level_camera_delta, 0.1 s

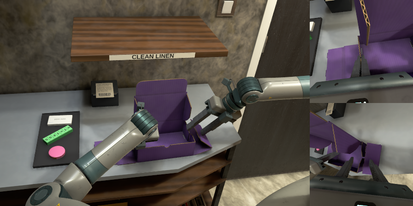R 204 741 860, -53 83 16, 84 50 22, 62. L -30 808 824, -12 86 50, 97 0 24, 2. Base. Camera 827, 4 59 81, 100 -6 0

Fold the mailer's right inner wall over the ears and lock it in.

R474505494501501501499 L499519498498499500498 B500500500
